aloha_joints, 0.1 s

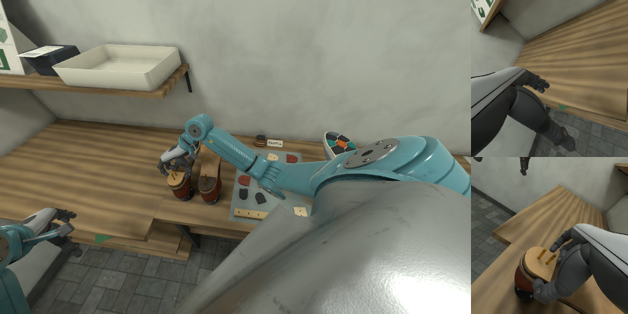R joints 33 16 -19 97 -133 84 172, 495 -112 146, -16 18 -97, 77 64 -1, 40, tips 15 9 118, 15 85 119, 6 43 71. L joints 25 9 -15 120 4 -101 17, 482 184 187, 0 0 -100, -100 0 0, 96, tips 15 12 123, 21 -106 124, 4 -106 125. Torso joints 358. Base. Head -42 49. Camera 109 -52 628, 48 -44 -76, -67 -74 0
[0.432, 0.156, -0.256, 2.089, 0.069, -1.755, 0.304, 1.00, 0.015, 0.012, 0.123, 0.021, -0.106, 0.124, 0.004, -0.106, 0.125, 0.573, 0.284, -0.339, 1.690, -2.325, 1.466, 3.009, 0.42, 0.015, 0.009, 0.118, 0.015, 0.085, 0.119, 0.006, 0.043, 0.071, 0.358, 0.000, 0.000, 0.000, -0.739, 0.859]

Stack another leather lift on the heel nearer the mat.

[0.433, 0.156, -0.255, 2.090, 0.070, -1.757, 0.304, 1.00, 0.015, 0.012, 0.123, 0.021, -0.106, 0.124, 0.004, -0.106, 0.125, 0.580, 0.264, -0.313, 1.706, -2.338, 1.507, 3.009, 0.43, 0.015, 0.008, 0.118, 0.015, 0.085, 0.119, 0.006, 0.044, 0.074, 0.357, 0.000, 0.000, 0.000, -0.737, 0.859]
